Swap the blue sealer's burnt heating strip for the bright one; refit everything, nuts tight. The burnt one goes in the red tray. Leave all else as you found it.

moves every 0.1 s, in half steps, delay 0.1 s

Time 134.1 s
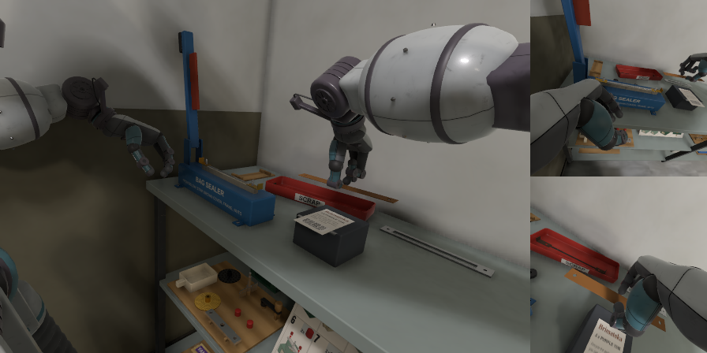C517 R548549415501600504572496570010t524536633i526577635m509555583e582488292 L438554433553570452441489420030t521467653i530417655m506417655e322536352

R392500556e481542607
R394498555500502500500e475540609
R395500557e469538611
R394502555500500500500t499503499e464540612
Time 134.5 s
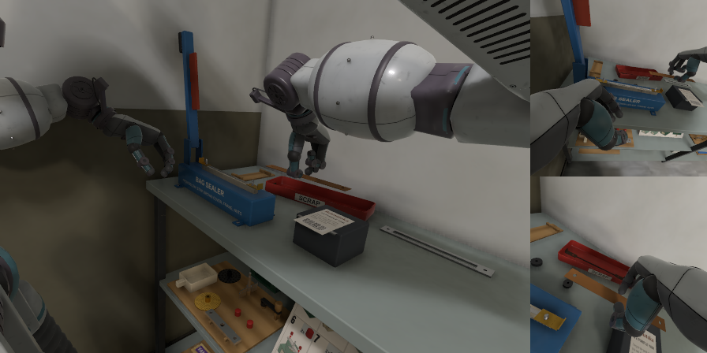C517 R527549427501600504573497569010t524536633i526577635m509555583e577496314 L438554433553570452441489420030t521467653i530417655m506417655e322536352

R392500556e459538611
R394500555501500502500e452536609
R395498557e445532607
R394500555e440530606
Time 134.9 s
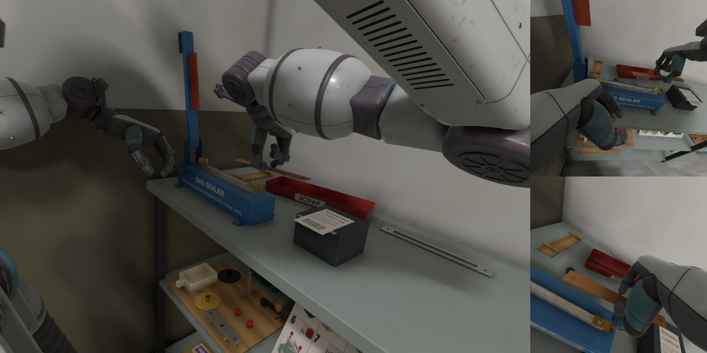C517 R505549438500600504572497569009t523536633i526577635m509555583e568503336 L438554433553570452441489420030t521467653i530417655m506417655e322536352

R395500557e434526602
R403504551503500500500e436522588
R418508544e443520571
R446518528e460518543
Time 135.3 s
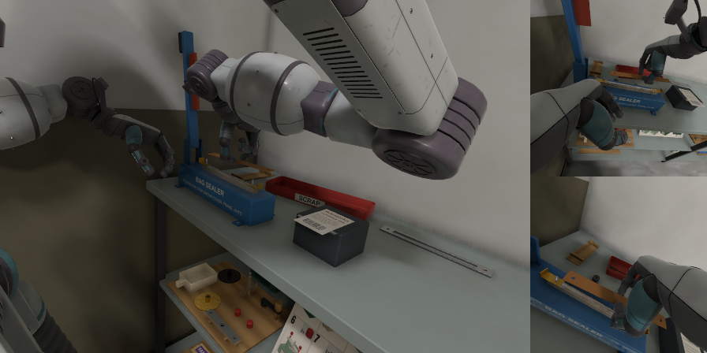C517 R486550449500600505573496569009t523536633i526577635m509555583e555508355 L438554433553570452441489420030t521467653i530417655m506417655e322536352

R471524514e474516519
R491522504e490510503
R500518500e496508498
R502508499e500504497
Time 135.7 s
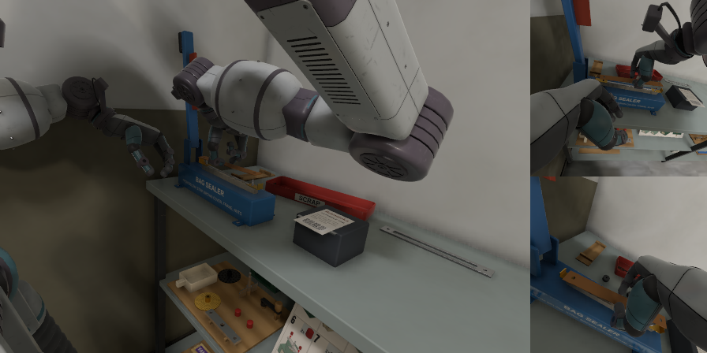C517 R482555451500600505573496569009t523536633i526577635m509555583e552510357 L438554433553570452441489420030t521467653i530417655m506417655e322536352

Re500500497
hold
hold
R500502500
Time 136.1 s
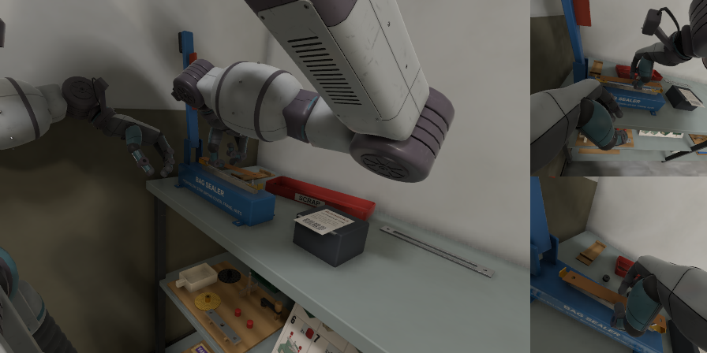C517 R482555450500600505573496569009t523536633i526577635m509555583e552510357 L438554433553570452441489420030t521467653i530417655m506417655e322536352

hold
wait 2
R500502500501504502500
R503502500502506503500
R503504500504508505500
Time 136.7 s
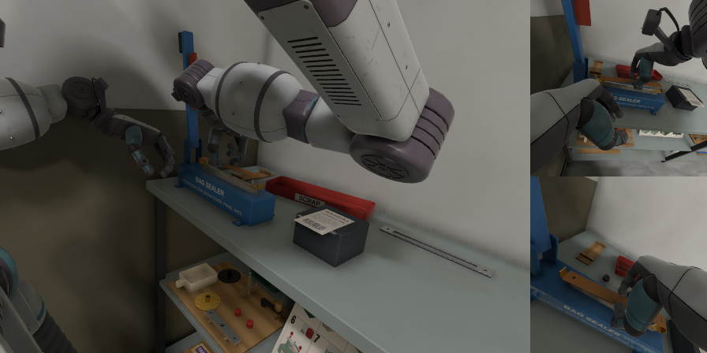C517 R482555451499600506574496568009t523536633i526577635m509555583e551511356 L438554433553570452441489420030t521467653i530417655m506417655e322536352

R501502502504508505500
hold
hold
R500500500
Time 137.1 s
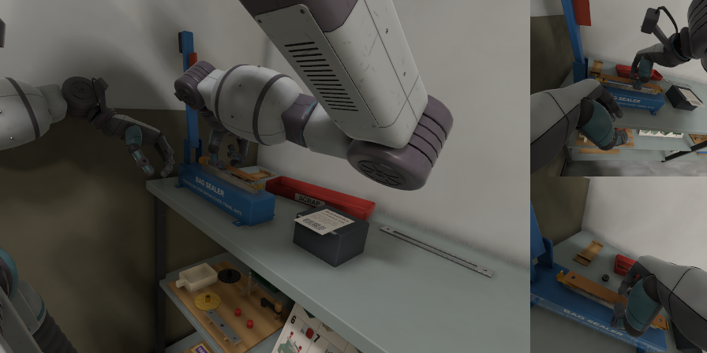C517 R482555451497600508577497564009t523536633i526577635m509555583e551513355 L438554433553570452441489420030t521467653i530417655m506417655e322536352

hold
hold
hold
hold
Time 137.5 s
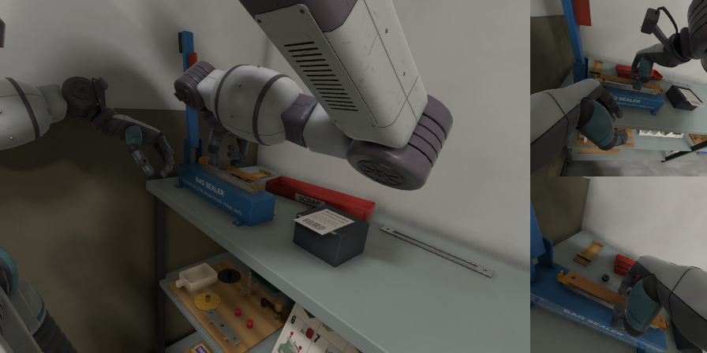C517 R482555451497600508576497564009t523536633i526577635m509555583e551513355 L438554433553570452441489420030t521467653i530417655m506417655e322536352

R500502500
hold
R501504502
hold
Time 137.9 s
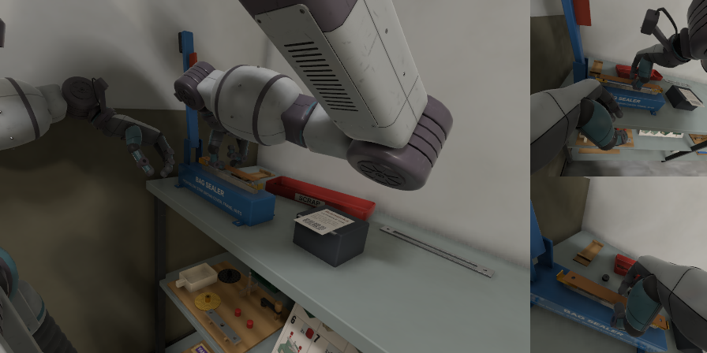C517 R482556451497600508576497564009t523536633i526577635m509555583e551513355 L438554433553570452441489420030t521467653i530417655m506417655e322536352

R500504500
R500506500
hold
R500504500502502499500
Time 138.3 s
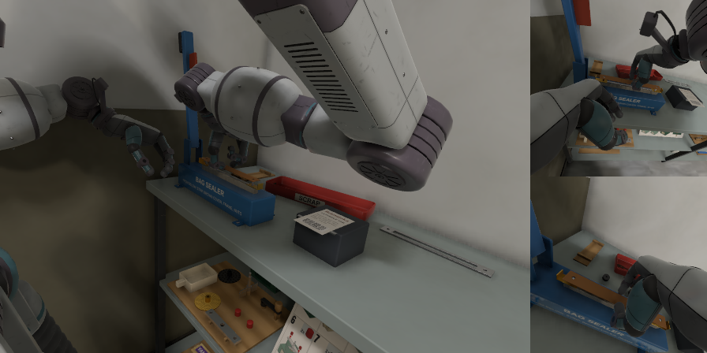C517 R482557451497600508576497564009t523536633i526577635m509555583e551513355 L438554433553570452441489420030t521467653i530417655m506417655e322536352

R500502500502500499500
R499502498500496500500
hold
R502500499500500500500
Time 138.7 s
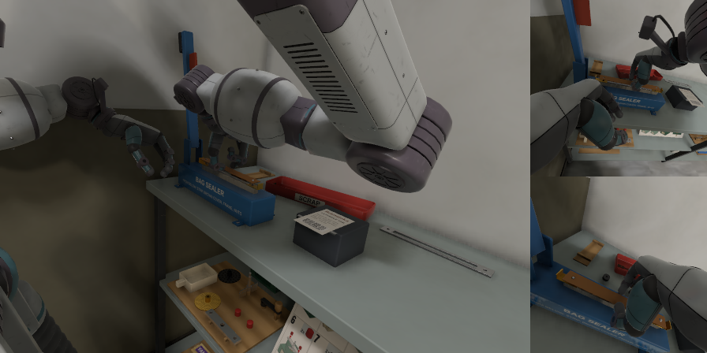C517 R482557451498600508576496565009t523536633i526577635m509555583e551513355 L438554433553570452441489420030t521467653i530417655m506417655e322536352

hold
hold
R498500501
hold
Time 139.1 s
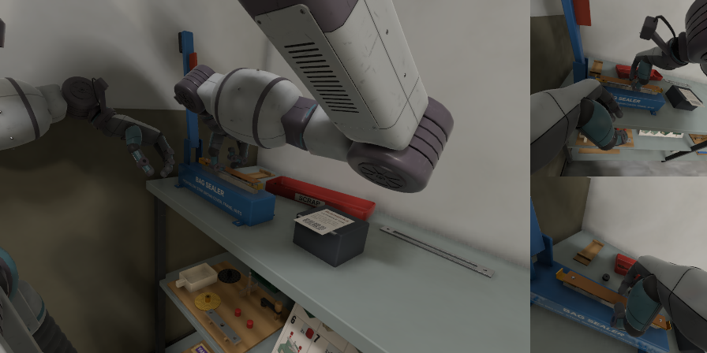C517 R482557451498600508576496565009t523536633i526577635m509555583e551513355 L438554433553570452441489420030t521467653i530417655m506417655e322536352

hold
hold
R500506500
R500512500
R499516498
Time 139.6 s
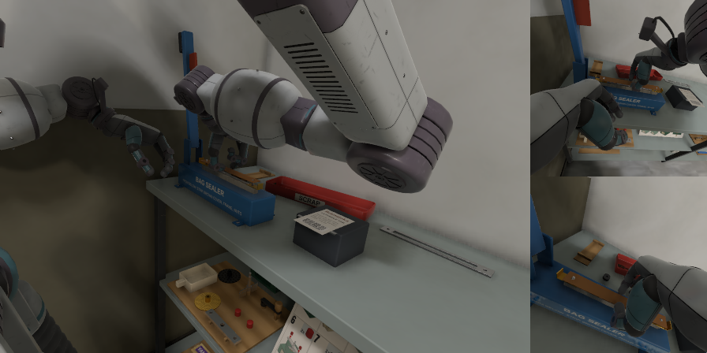C517 R482558451498600508576496565009t523536633i526577635m509555583e551514354 L438554433553570452441489420030t521467653i530417655m506417655e322536352

R500514500t501502499i500498500
R500508500501502502500t500501500i500499500e502500499
Rt500499500i500501500
R500500500500500500500
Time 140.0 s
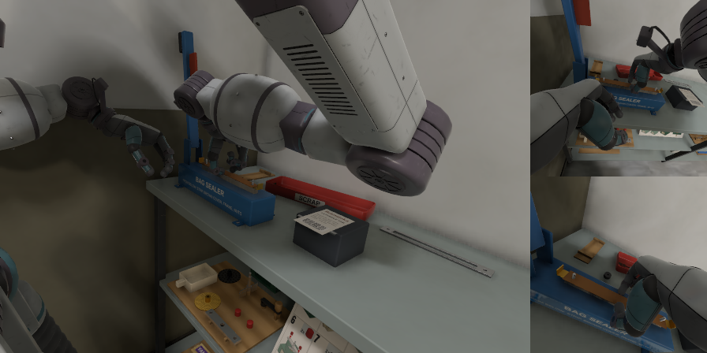C517 R482560451497600509577496564010t523536633i526577635m509555583e551514354 L438554433553570452441489420030t521467653i530417655m506417655e322536352

Rt500498500i500502500
Rt500496500i499505500m500500504
Rt501494500i499508500m500500507
Ri499508500m500500507
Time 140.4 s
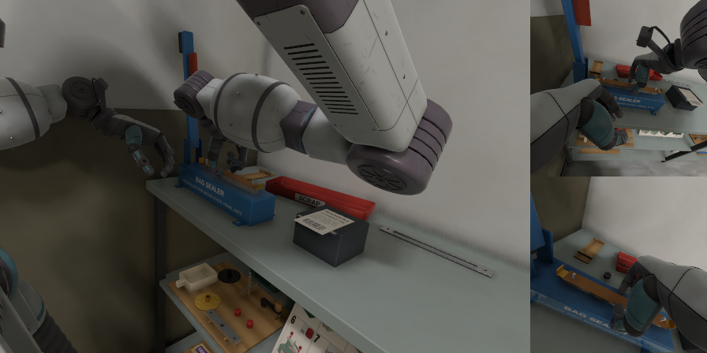C517 R482560451497600509576496565016t523532633i526582635m509555587e551514354 L438554433553570452441489420030t521467653i530417655m506417655e322536352

Rt501498500m500500505
Rm500500503
Rm500500502
hold
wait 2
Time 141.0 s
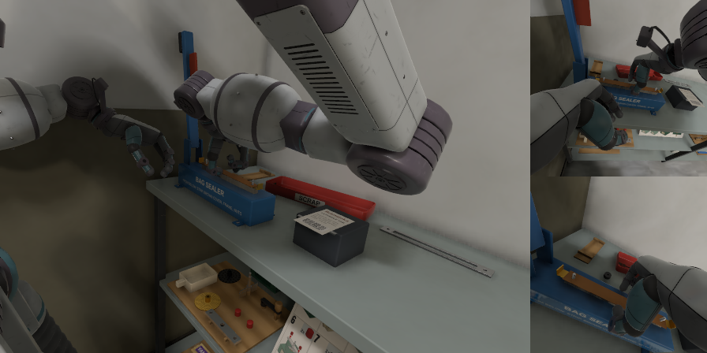C517 R482560451497600509576496565021t524530633i525587636m509555592e551514354 L438554433553570452441489420030t521467653i530417655m506417655e322536352

R500492500m500500501
R500482500
R503468500499500498500
R509458498t500498500i500501500
R528460491497500500500t500495500i500505500e524474495
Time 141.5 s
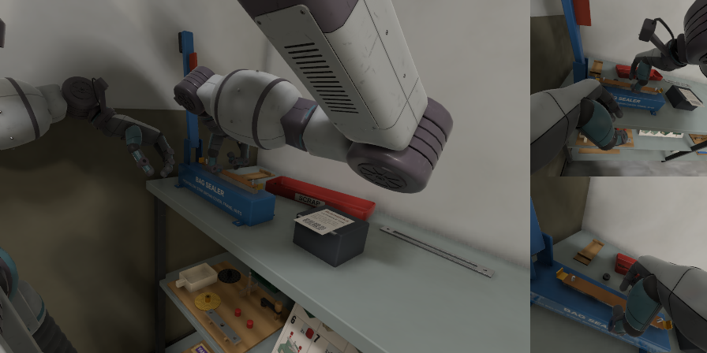C517 R482556451498600508576496565021t524530633i525587636m509555593e551512355 L438554433553570452441489420030t521467653i530417655m506417655e322536352

R554470482497500500500
R582484473
R602494466e562474423
R612500463e564470412
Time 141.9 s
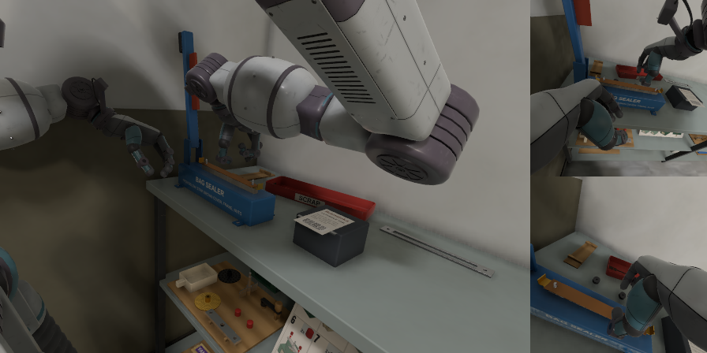C517 R494551447498600507576497565028t524525633i525592636m509555593e561507345 L438554433553570452441489420030t521467653i530417655m506417655e322536352

R613500464e560468410
R611502464499500498500e553470407
R612502463e549468408
R612500463e543466407
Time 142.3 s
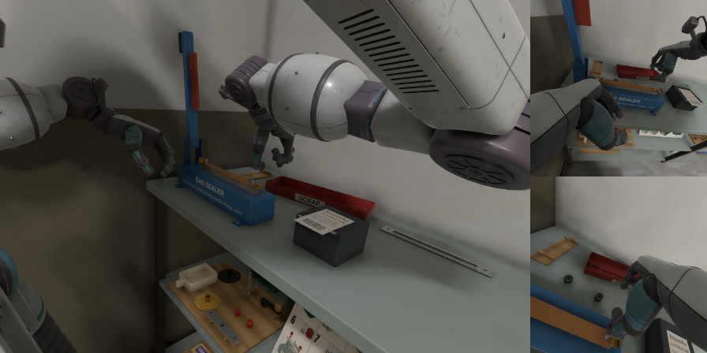C517 R517551439499600506576497565028t524525633i525592636m509555593e572501327 L438554433553570452441489420030t521467653i530417655m506417655e322536352

R613500464e537466407
R613500464e533464410
R612500463e527464412
R612502463e523466415
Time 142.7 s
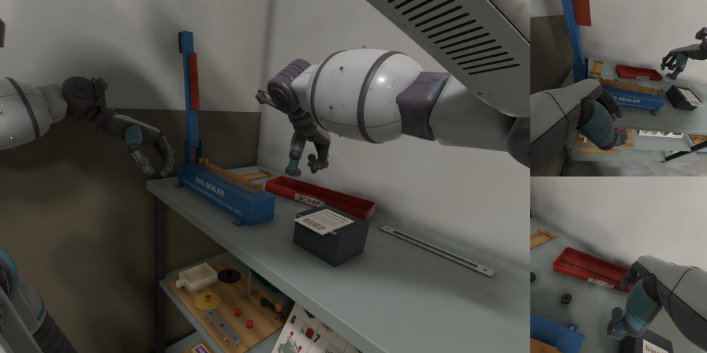C517 R540551432499600506576497565028t524525633i525592636m509555593e579494309 L438554433553570452441490420030t521467653i530417655m506417655e322536352

R612500463e520466420
R611500464e515466424
R611498464e511468429
R613498464e508468434
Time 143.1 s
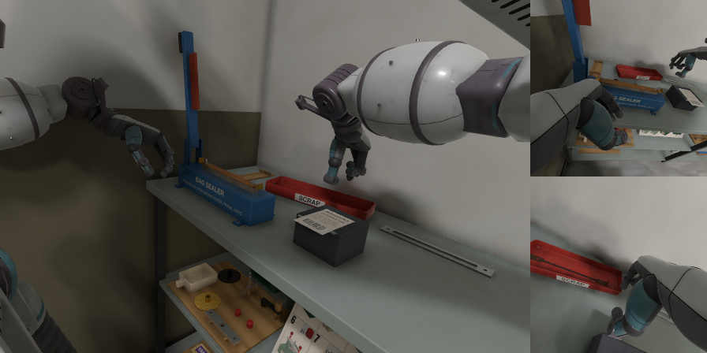C517 R563551425499600506576497565028t524525633i525592636m509555593e582487293 L438554433553570452441489420030t521467653i530417655m506417655e322536352

R612504463e504472439
R612500463e503472445
R612498463e503472450
R611502464500500500500e502476456
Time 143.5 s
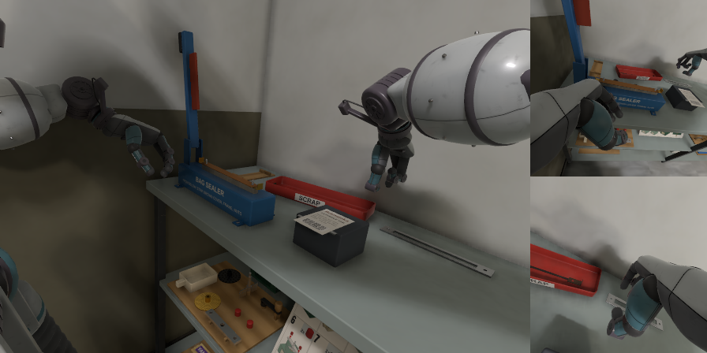C517 R585551417499600506576497565028t524525633i525592636m509555593e583481282 L438554433553570452441489420030t521467653i530417655m506417655e322536352

R609502465e499478463
R594518469499500498500e498488474
R575540476
R545570486499500498500
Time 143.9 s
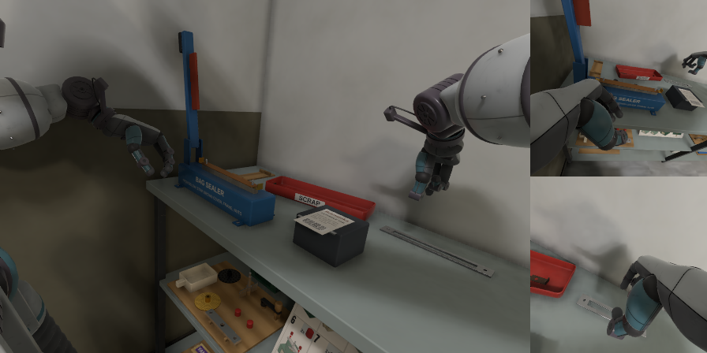C517 R607554410499600505576497565028t524525633i525592636m509555593e583478276 L438554433553570452441489420030t521467653i530417655m506417655e322536352

R522590493
R504598499499500496500e490540517
R500588500
R497562502
